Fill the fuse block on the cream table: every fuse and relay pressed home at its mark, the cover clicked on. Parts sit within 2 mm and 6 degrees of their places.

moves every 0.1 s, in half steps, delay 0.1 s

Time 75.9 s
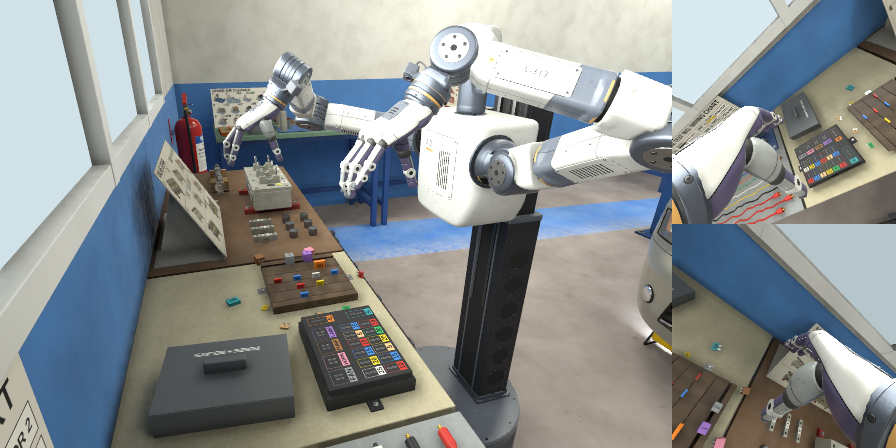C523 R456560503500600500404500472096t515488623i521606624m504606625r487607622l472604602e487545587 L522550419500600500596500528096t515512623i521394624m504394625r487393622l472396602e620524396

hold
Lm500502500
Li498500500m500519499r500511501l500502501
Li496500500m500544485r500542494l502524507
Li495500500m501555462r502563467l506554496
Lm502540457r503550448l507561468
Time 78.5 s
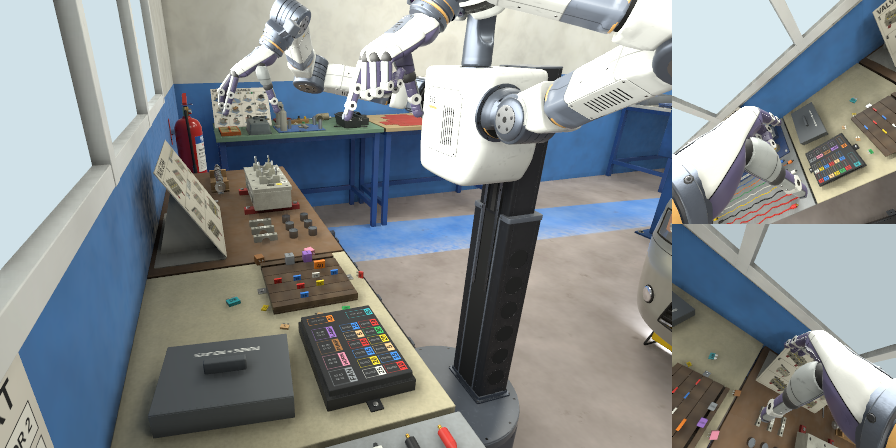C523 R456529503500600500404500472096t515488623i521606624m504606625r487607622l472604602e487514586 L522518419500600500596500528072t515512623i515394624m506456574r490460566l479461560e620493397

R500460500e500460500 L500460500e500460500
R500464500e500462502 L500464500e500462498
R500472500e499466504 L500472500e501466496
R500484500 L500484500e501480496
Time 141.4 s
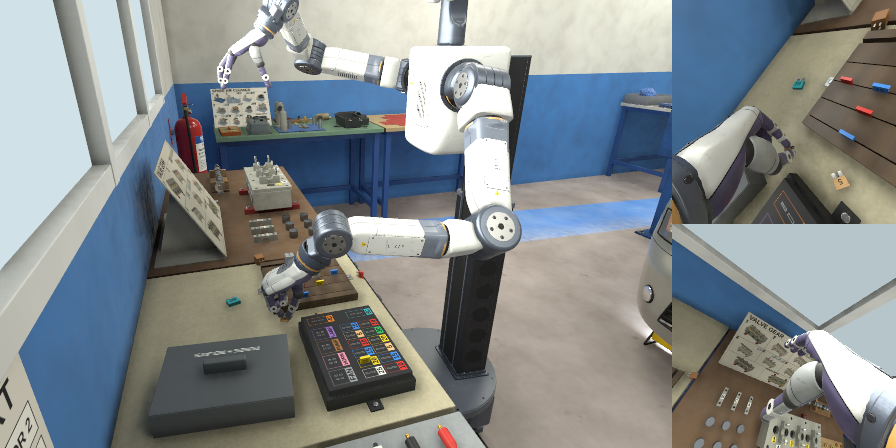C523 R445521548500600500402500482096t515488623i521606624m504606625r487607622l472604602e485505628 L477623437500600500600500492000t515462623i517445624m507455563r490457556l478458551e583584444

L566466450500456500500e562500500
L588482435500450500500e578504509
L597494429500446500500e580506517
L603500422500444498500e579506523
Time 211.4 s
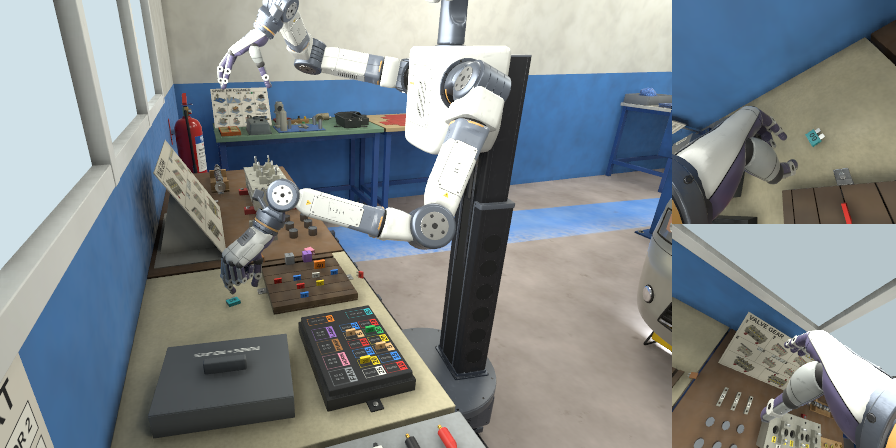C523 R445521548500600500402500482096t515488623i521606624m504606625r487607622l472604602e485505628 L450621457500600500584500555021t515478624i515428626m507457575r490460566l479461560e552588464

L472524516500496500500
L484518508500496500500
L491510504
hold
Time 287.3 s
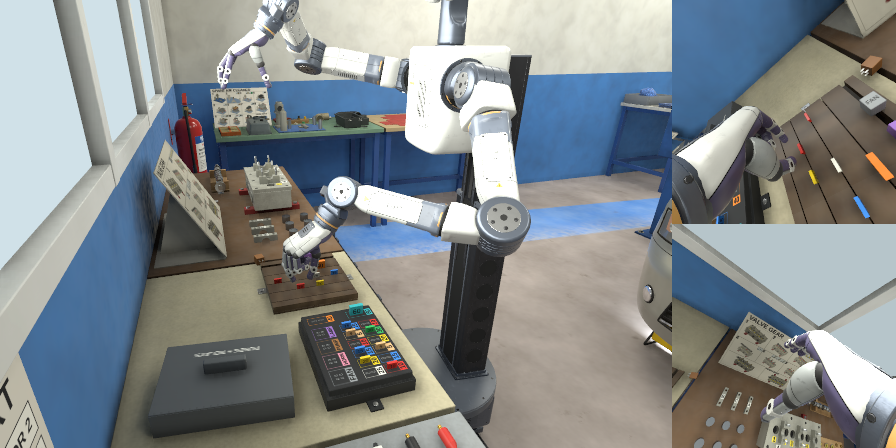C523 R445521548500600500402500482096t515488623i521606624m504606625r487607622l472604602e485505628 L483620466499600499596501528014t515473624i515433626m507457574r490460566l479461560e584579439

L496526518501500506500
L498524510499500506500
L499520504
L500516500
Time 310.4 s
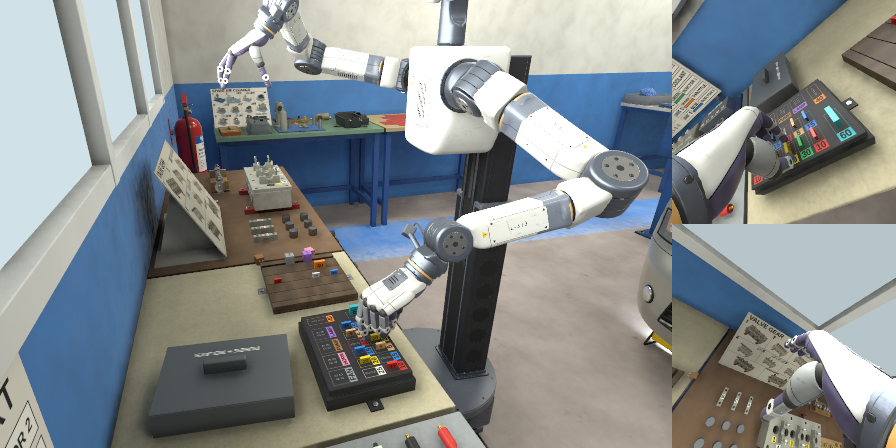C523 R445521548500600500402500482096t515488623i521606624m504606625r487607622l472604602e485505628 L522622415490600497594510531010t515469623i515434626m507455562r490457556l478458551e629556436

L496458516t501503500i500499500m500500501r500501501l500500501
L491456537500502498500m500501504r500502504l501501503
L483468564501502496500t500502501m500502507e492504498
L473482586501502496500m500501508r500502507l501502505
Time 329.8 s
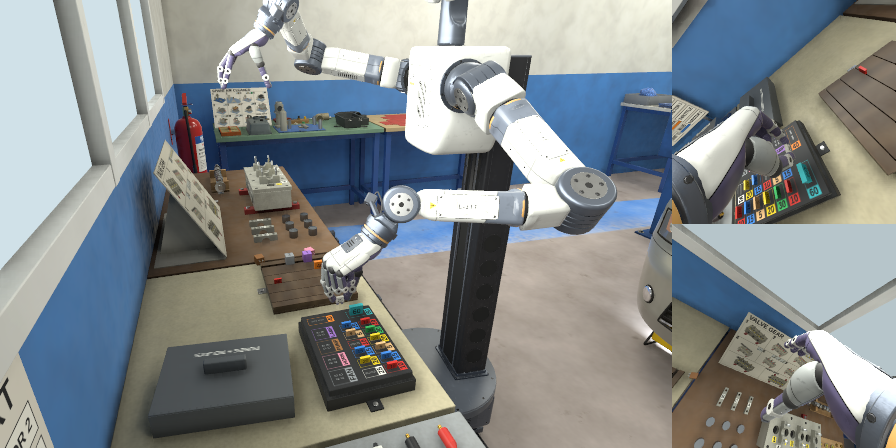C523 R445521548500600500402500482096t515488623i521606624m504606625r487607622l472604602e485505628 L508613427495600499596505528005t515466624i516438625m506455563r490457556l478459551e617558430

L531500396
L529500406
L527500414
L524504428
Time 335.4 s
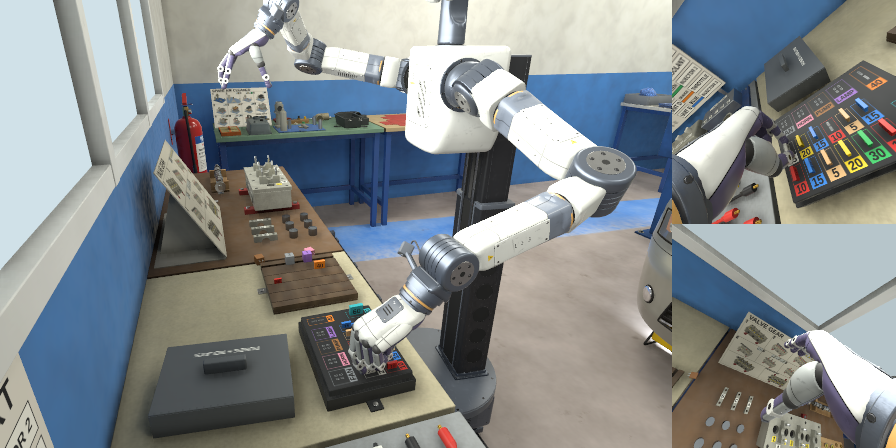C523 R445520549500600500402500482096t515488623i521606624m504606625r487607622l472604602e485505628 L519622393492600499595508530003t516463623i515437625m506455563r490457556l478458551e619554429

L500504498500500500500
L499502498
hold
hold
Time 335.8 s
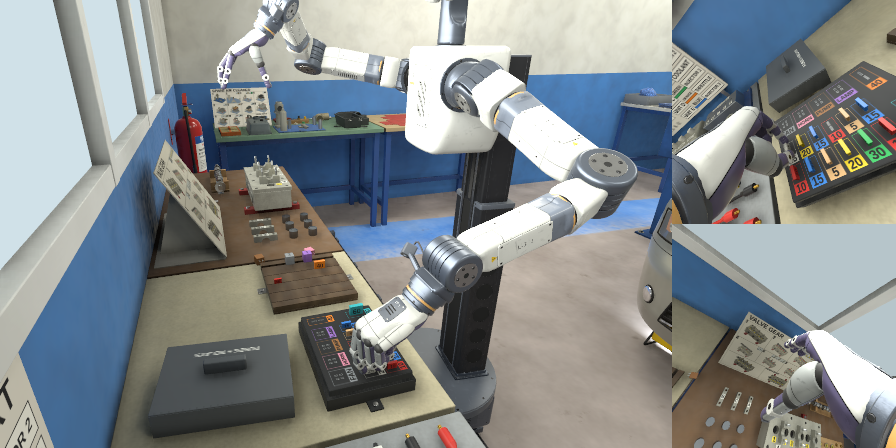C523 R445521548500600500402500482096t515488623i521606624m504606625r487607622l472604602e485505628 L519622393492600499595508530003t516464623i515437625m506455563r490457556l478458551e619554429

Lt503472487i506533485
Lt501490497i502512497
Lt500501500i500499500
Lt500503500i499497500
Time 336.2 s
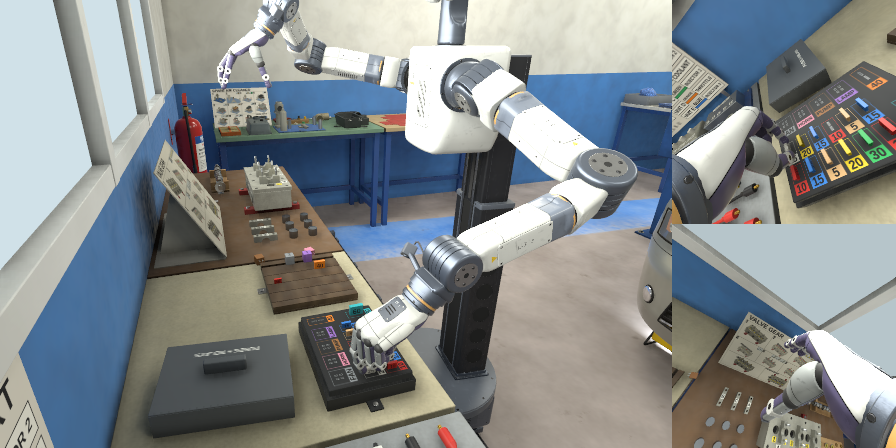C523 R445520548500600500402500482096t515488623i521606624m504606625r487607622l472604602e485505628 L519622393492600499595508530005t516465624i516436625m506455563r490457556l478458551e619554429

L500504500i499497500
Lt500502500i500498500
L500500500t500502500
L500480502t500502500i500503499
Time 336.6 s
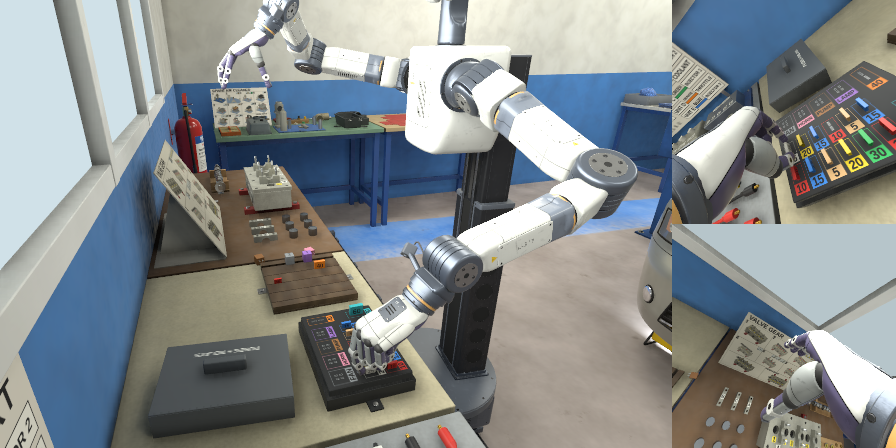C523 R445521548500600500402500482096t515488623i521606624m504606625r487607622l472604602e485505628 L519622393492600499595508530008t516467623i515433625m506455563r490457556l478458551e619554429

L496460507t500503500
L481452526500500498500t500505500i500502500m500501503r500502502l500501502
L467460552t500505501i500499501m500500504r500501503l500501503
L448476578500500498500m500502506r500502507l501502506
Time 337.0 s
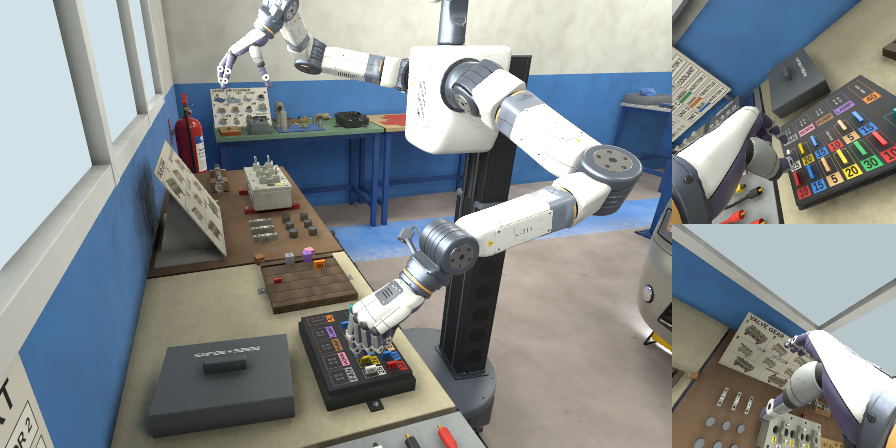C523 R445520548500600500402500482096t515488623i521606624m504606625r487607622l472604602e485505628 L515613399492600499595507530011t515472624i515434625m507456565r490458558l478459552e619552429

L438492596501502496500i500499500m500500507r500500505l501501503
L432500605m500500504r500501503l501502503
L429500608501500496500m500499504r500500502l501501503
L430500611r500500502
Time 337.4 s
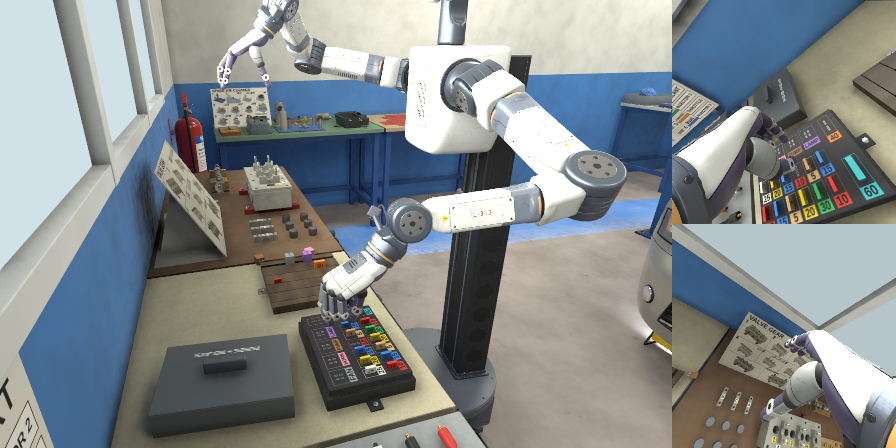C523 R445521548500600500402500482096t515488623i521606624m504606625r487607622l472604602e485505628 L502613420495600500595505530014t515473624i515433625m507457571r490459563l479461557e610556427

L428498612500502498500r500500502l500500502
L427500614500502498500m500500502
L428500610500502498500r500501501l500500501
L431500607501502496500r500501501
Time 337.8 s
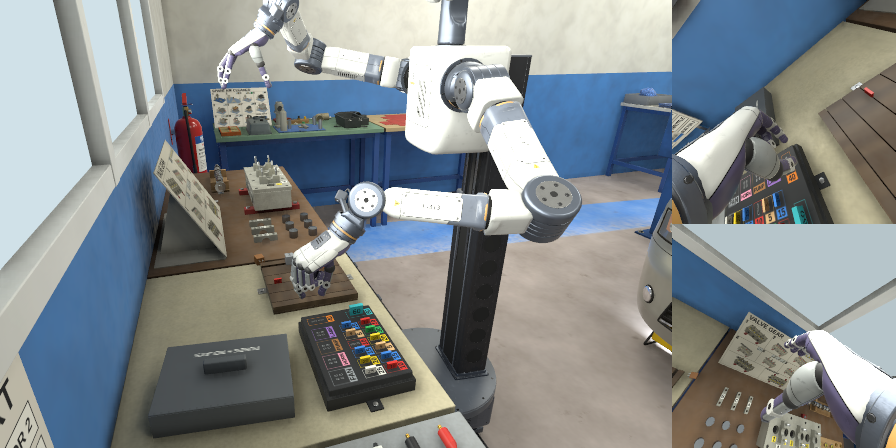C523 R445521548500600500402500482096t515488623i521606624m504606625r487607622l472604602e485505628 L488613443497600500596503529014t515473624i515433625m507457574r490459565l479461559e594570432

L437500600
L444504589
L450510579500500498500
L457520566
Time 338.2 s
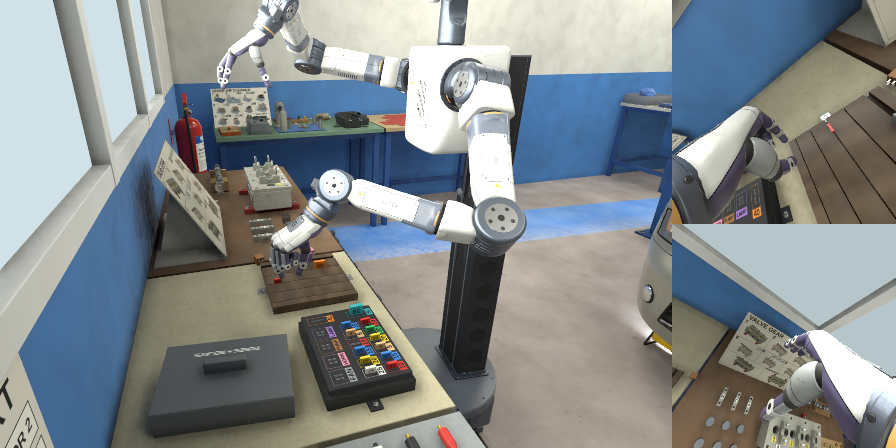C523 R445521548500600500402500482096t515488623i521606624m504606625r487607622l472604602e485505628 L476613462499600500596501529014t515473624i515433625m507457574r490460566l479461560e577581442

L467528554500502498500
L476528540
L483524529
L490518516
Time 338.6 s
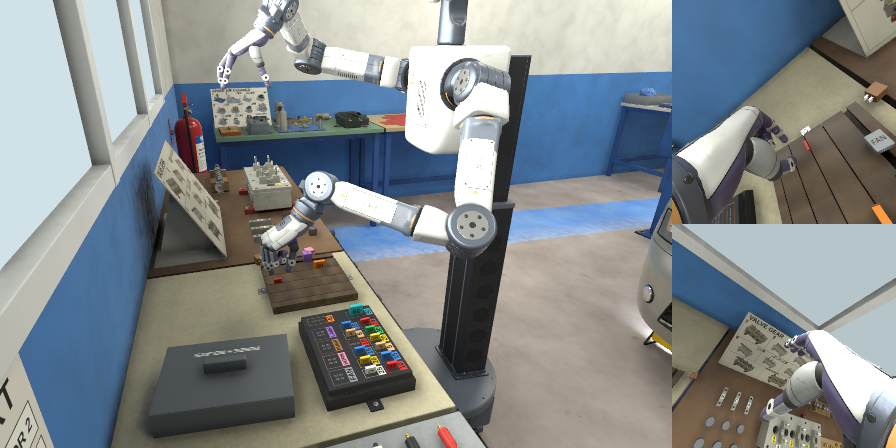C523 R445521548500600500402500482096t515488623i521606624m504606625r487607622l472604602e485505628 L470619471500600500596500528014t515473624i515433625m507457574r490460566l479461560e571585449

L494508507500500500500
L498502501
hold
hold
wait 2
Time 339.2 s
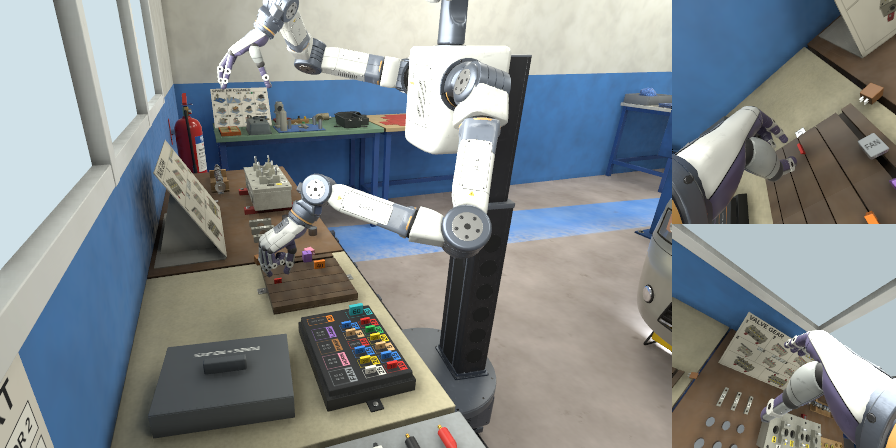C523 R445521548500600500402500482096t515488623i521606624m504606625r487607622l472604602e485505628 L469620472500600500596500528014t515473624i515433625m507457574r490460566l479461560e570586450

L498510510499498504500
L496520518496498507500
L498528518496500507500
L498526510499500506500
L499522504
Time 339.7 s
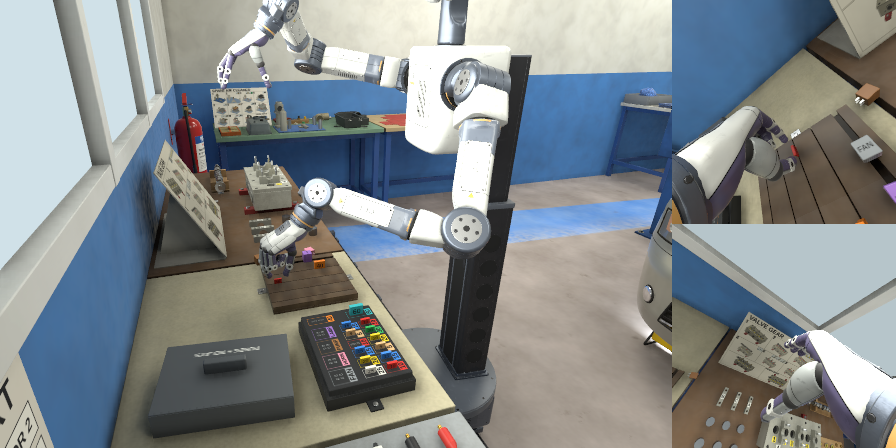C523 R445521548500600500402500482096t515488623i521606624m504606625r487607622l472604602e485505628 L469624475496600498596504529014t515473624i515433625m507457574r490460566l479461560e572588453

L500514502
L500508500
hold
hold
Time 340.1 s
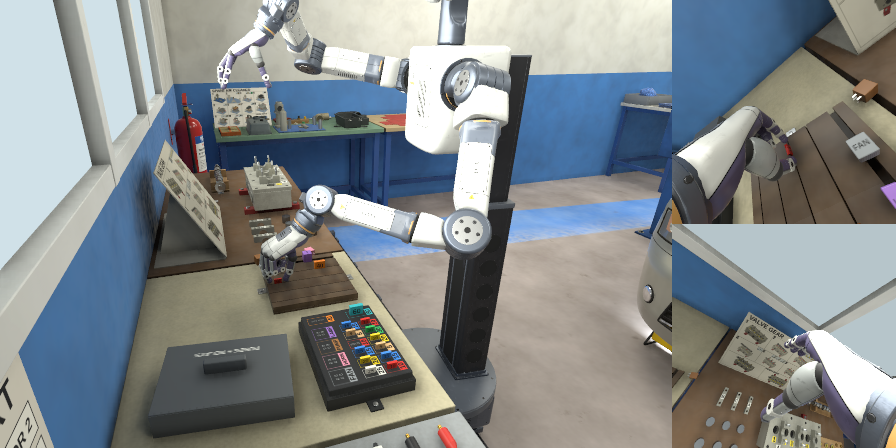C523 R445521548500600500402500482096t515488623i521606624m504606625r487607622l472604602e485505628 L468626475495600499596505529013t515473624i515433625m507457574r490460566l479461560e572589453

Lt500495500i500504500
hold
Li500504500
Lt499496500i500504500
Lt500496500i501505500
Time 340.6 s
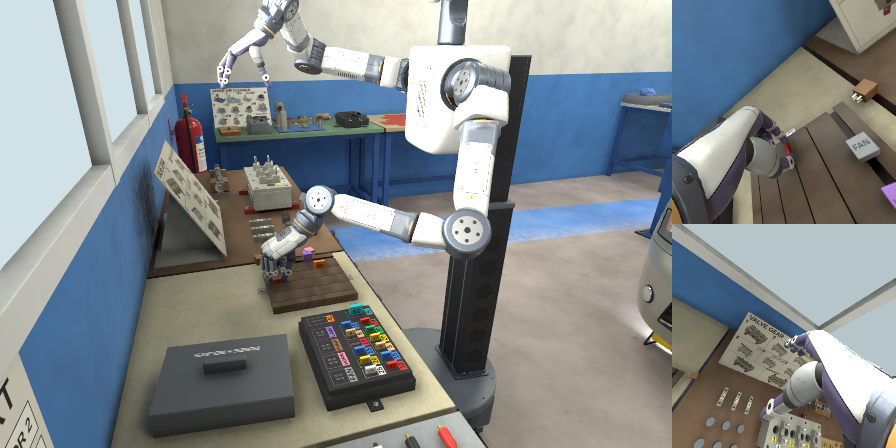C523 R445521548500600500402500482096t515488623i521606624m504606625r487607622l472604602e485505628 L468626475495600499596505529008t515469624i515437625m507457574r490460566l479461560e572589453

Lt500497499i500504499
Lt501491497i501509497m500500497r500499498l500500498
Lt501485495i502514495r500500497l501500497
Lm500500497r500500497
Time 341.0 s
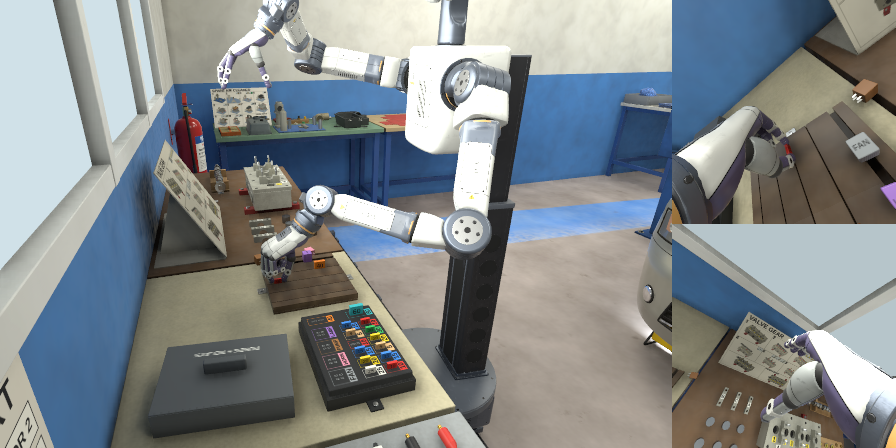C523 R445521548500600500402500482096t515488623i521606624m504606625r487607622l472604602e485505628 L468626475495600499596505529006t515468624i515439625m507456573r490459565l479461559e572589453

Lt502484495i503515495m500500497r500500497l501499497
Lm500500497r500500497
Lm500500497r500500497l500500498
Lm500500497r500500497l500500498
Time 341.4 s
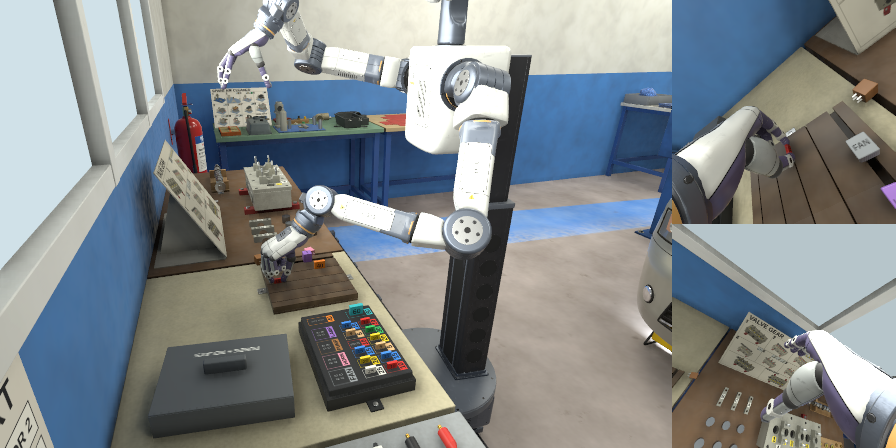C523 R445521548500600500402500482096t515488623i521606624m504606625r487607622l472604602e485505628 L468627475495600499596505529005t515467624i516439625m507456569r490460561l479460555e572589453

hold
L500492500m500500497r500499497l500499498
L500478500
L501462496m500500497l500499498
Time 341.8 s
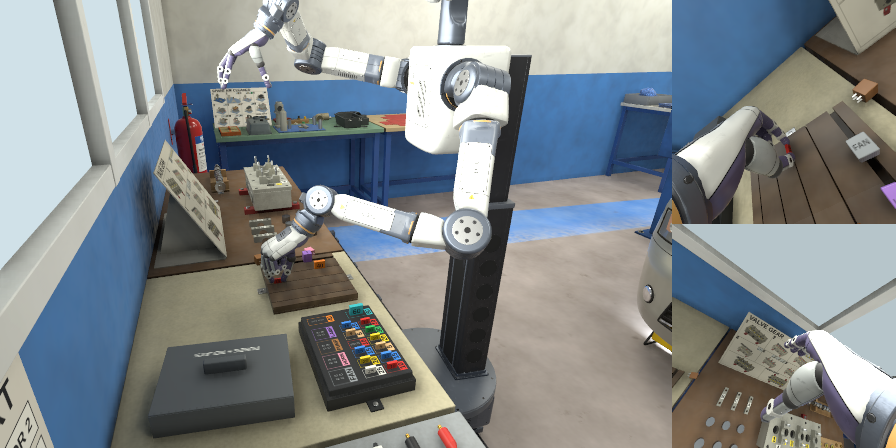C523 R445521548500600500402500482096t515488623i521606624m504606625r487607622l472604602e485505628 L468625475495600499596505529005t515467624i517439625m507456566r490459558l479460553e572589453

L506448491
L516444475i501515495m500499498r499499499l500499499
L532452452
L550472430
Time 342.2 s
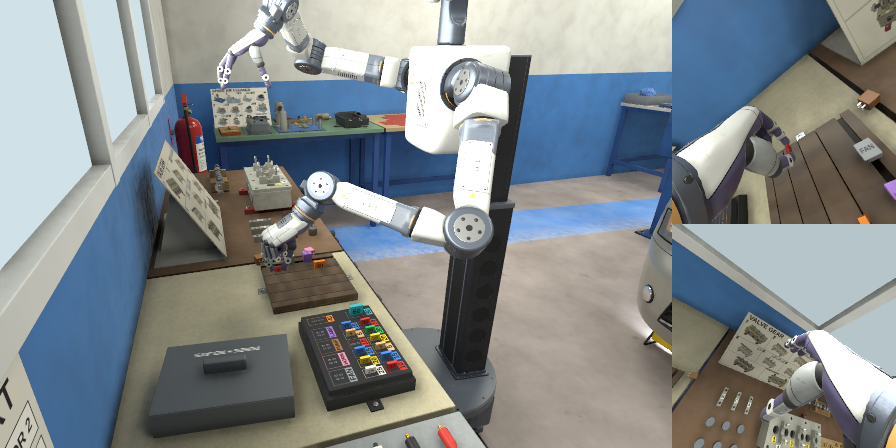C523 R445521548500600500402500482096t515488623i521606624m504606625r487607622l472604602e485505628 L471615472495600499596505529005t515467624i516439625m507456563r490458556l478459551e574585448

L562488412
L569498403e588440435
L569500399e589430437
L571500400
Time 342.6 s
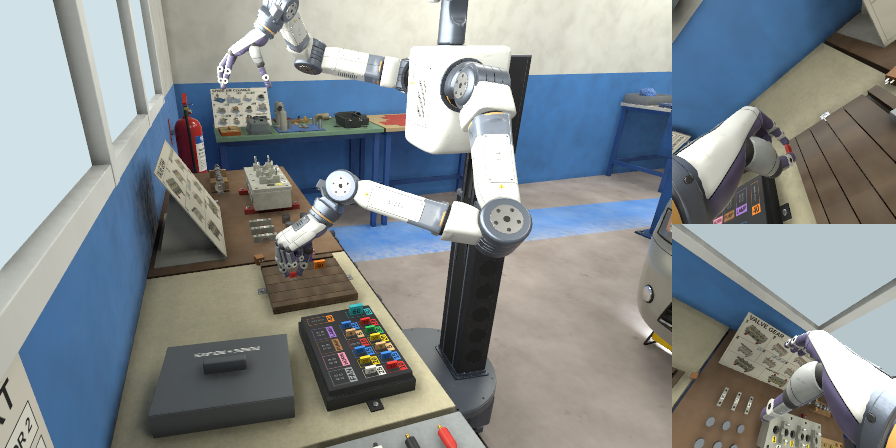C523 R445521548500600500402500482096t515488623i521606624m504606625r487607622l472604602e485505628 L483613453495600498596505529005t515467624i515439625m507455562r490458556l478458551e591574435

L571500402
L569500403
L563500408
L557500419
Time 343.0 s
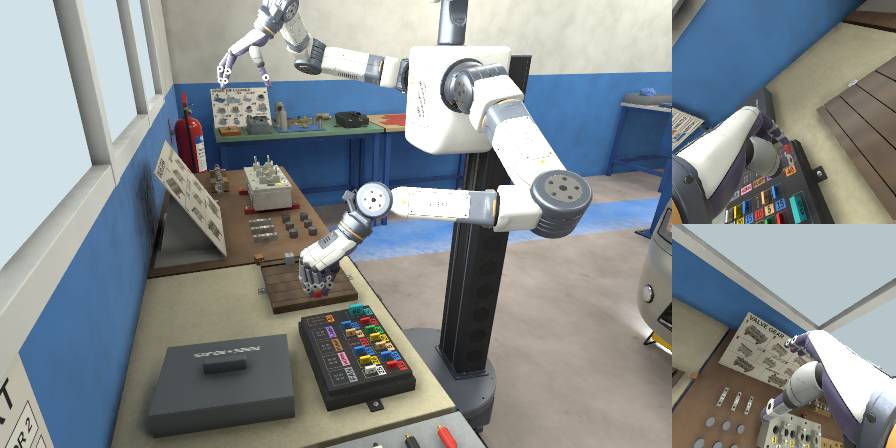C523 R445521548500600500402500482096t515488623i521606624m504606625r487607622l472604602e485505628 L498613433495600499596505529005t515467624i515439625m507455562r490458556l478458551e607556426

L551500426
L545502435
L541504442
L534510455
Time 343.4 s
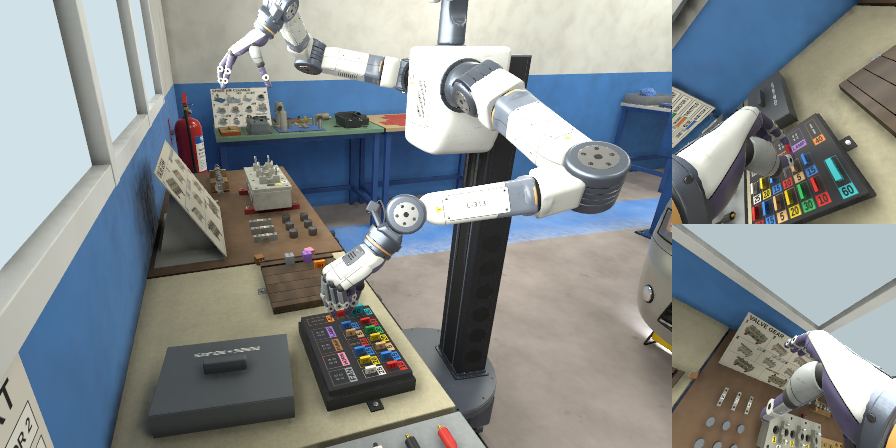C523 R445521548500600500402500482096t515488623i521606624m504606625r487607622l472604602e485505628 L508613418495600499596505528005t515467624i515439625m507455562r490458556l478458551e615548425

L525520465
L516524477
L506522491
L502516499
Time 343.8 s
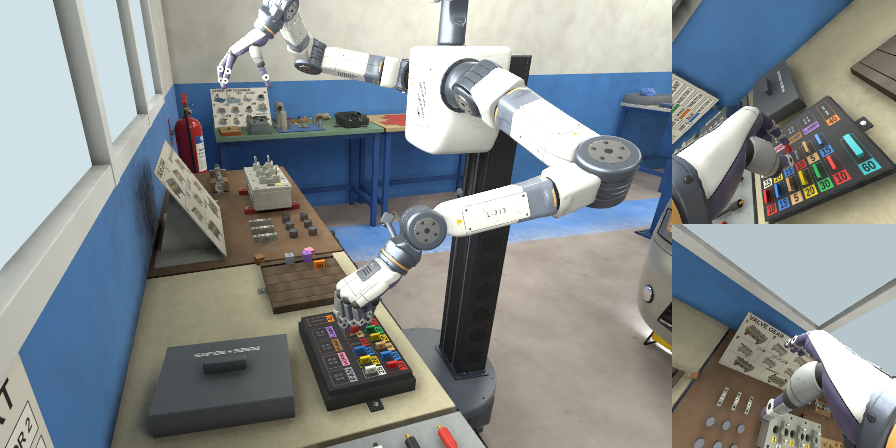C523 R445521548500600500402500482096t515488623i521606624m504606625r487607622l472604602e485505628 L512617412495600499596505528005t515467624i515439625m507455562r490458556l478458551e617548426

L500510500
hold
hold
hold
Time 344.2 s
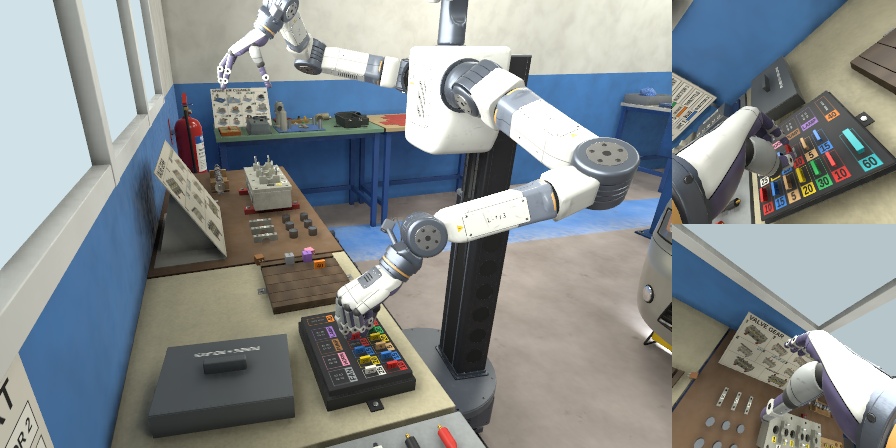C523 R445521548500600500402500482096t515488623i521606624m504606625r487607622l472604602e485505628 L512618412495600498596505529005t515467624i515439625m507455562r490458556l478458551e617548426

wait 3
L500504502
L500508502498500500500
L500510502
L502508500
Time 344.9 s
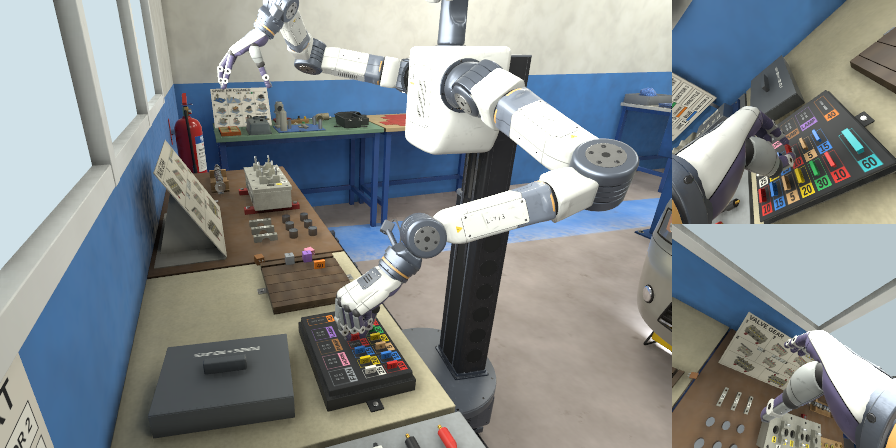C523 R445521548500600500402500482096t515488623i521606624m504606625r487607622l472604602e485505628 L512620412495600498596505528005t515467624i515439625m507455562r490458556l478458551e617549426

L500504500
hold
Lt503485496r500499499
hold
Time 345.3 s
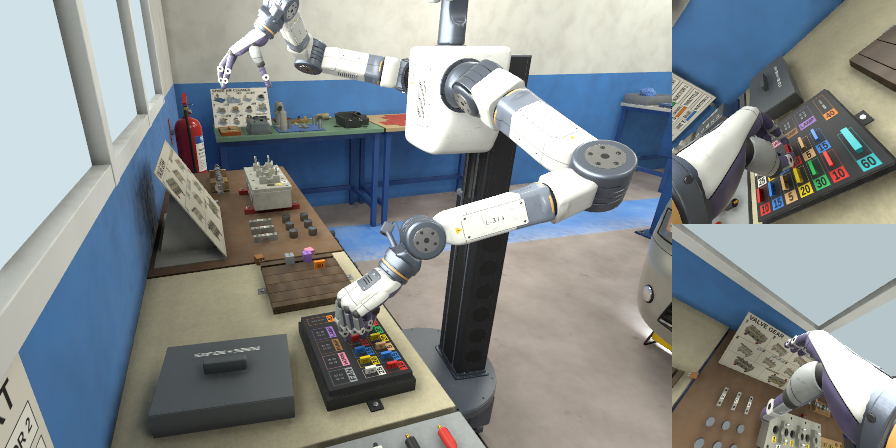C523 R445521548500600500402500482096t515488623i521606624m504606625r487607622l472604602e485505628 L512620412495600498596505528005t516467624i515439625m507455562r490458556l478458551e617549426

hold
L502504500t504474489i505525489m500500501r500500501
L504506501500500502500t505462480i508537479l500500501
L500508500500500498500t506460478i509539477
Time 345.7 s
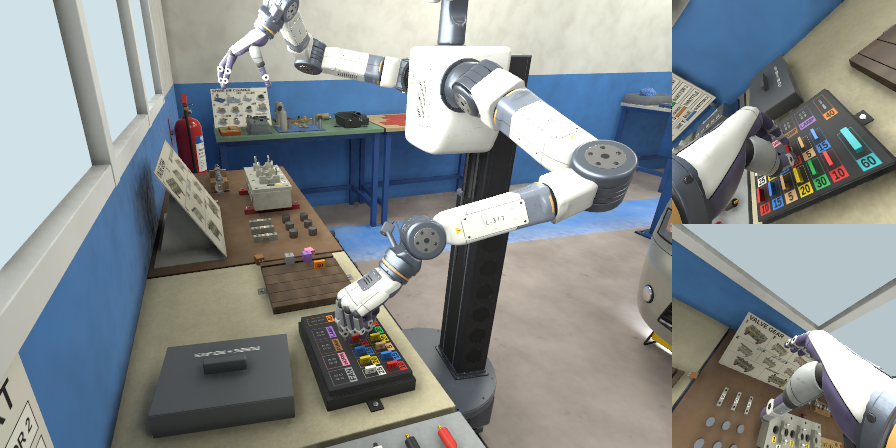C523 R445521548500600500402500482096t515488623i521606624m504606625r487607622l472604602e485505628 L512620412495600497596506528004t517466624i515439625m507455563r490458556l478458551e617550427

L499508498502500492500t505460478i509540476r500499500
L499508498502500490500r500499499l501500499
L500508498500500498500
L508510502497500514500m500500499
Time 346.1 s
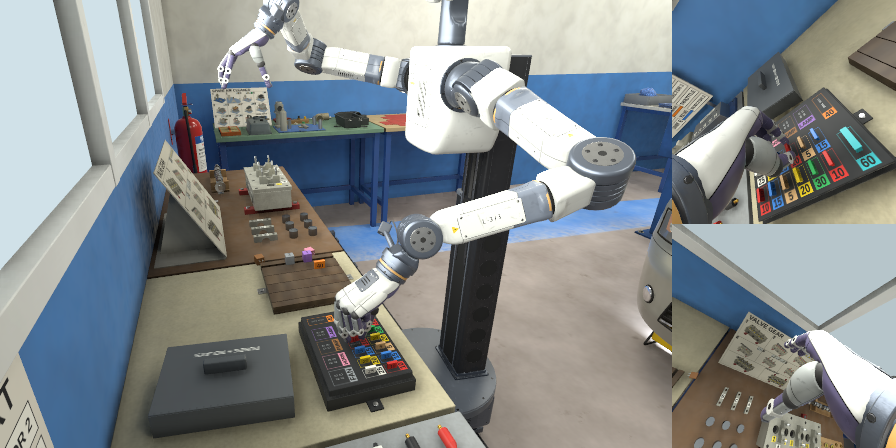C523 R445521548500600500402500482096t515488623i521606624m504606625r487607622l472604602e485505628 L512620412498600498596502528004t517465624i515439625m507455563r490457556l478458551e615548425

L516510504493500527500
L516510502493500521500
L508510500497500505500t505462479i509542475
L494510499506500485500
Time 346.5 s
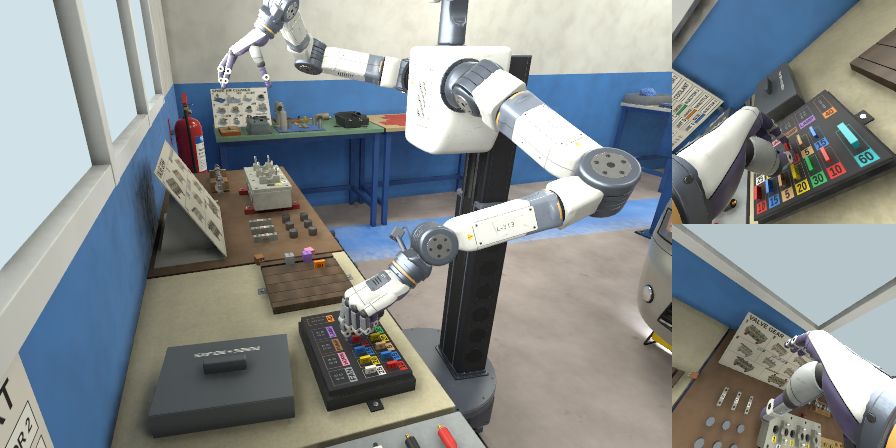C523 R445520548500600500402500482096t515488623i521606624m504606625r487607622l472604602e485505628 L514621412485599494595516528003t516464623i515437625m507455562r490457556l478458551e622554431

L487510495509500471500
L491510494506500477500
L497510495502498492500
L508510500497498514500
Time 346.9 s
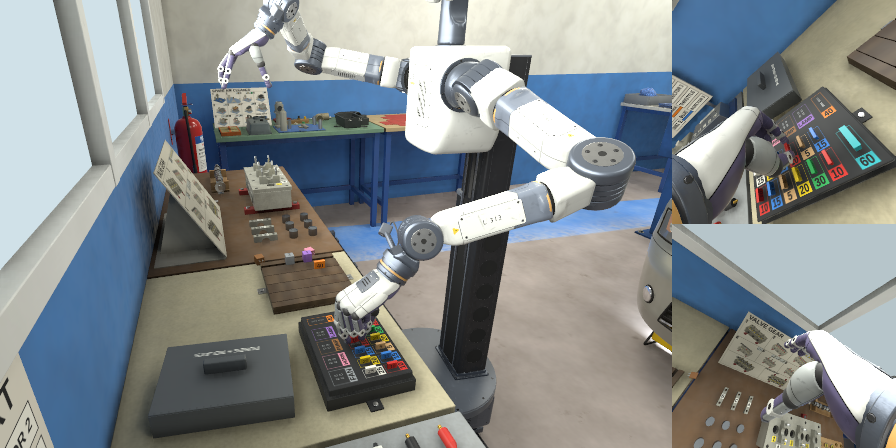C523 R445521549500600500402500482096t515488623i521606624m504606625r487607622l472604602e485505628 L512621412498600498596503528003t516464623i515438625m507455562r490457556l478458551e615549425

L514512501494500525500
L514512501493500521500
L506510499499500506500t505464480i509543474
L496512499505500487500
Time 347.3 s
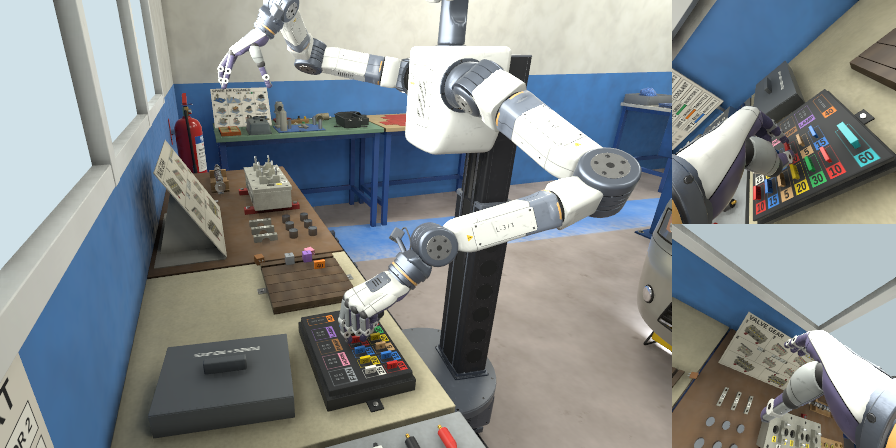C523 R445520548500600500402500482096t515488623i521606624m504606625r487607622l472604602e485505628 L513621412485599495595516528002t516463623i515437625m507455562r490457556l478458551e622554431

L489512495508500473500
L491510496506500477500
L499510496502500492500
L508512500497500512500
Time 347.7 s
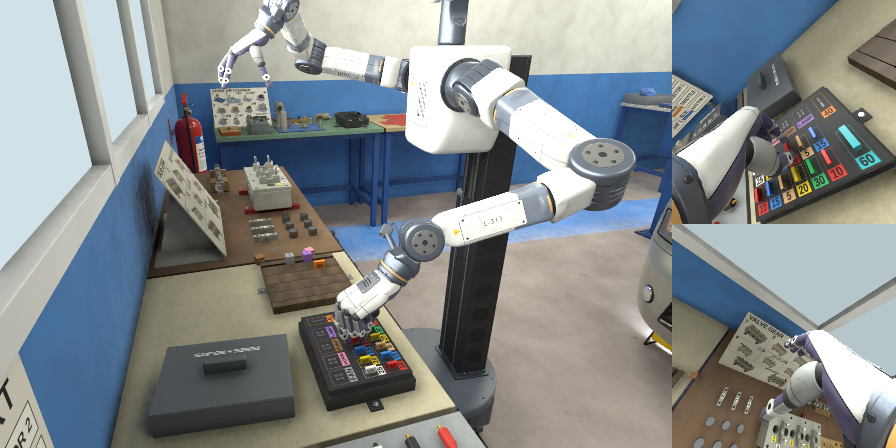C523 R445521548500600500402500482096t515488623i521606624m504606625r487607622l472604602e485505628 L512621412497600498596503528003t516465623i516438625m507455562r490457556l478458551e615549426

L514514503492500525500
L514514503493498521500
L508512500499498506500
L497512497505500487500
